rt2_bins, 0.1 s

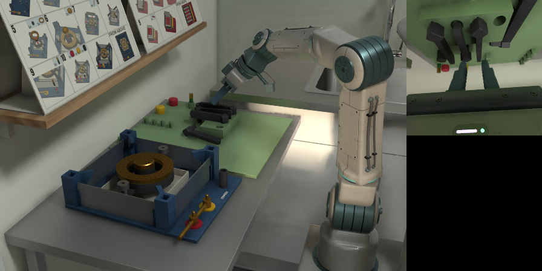R 477 -196 104, 65 0 -76, 3 100 2, 25. Base. Camera 57 1060 623, 31 -85 -43, -94 -34 -1

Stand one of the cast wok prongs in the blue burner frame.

0 129 122 125 128 128 128 197 128 128 128
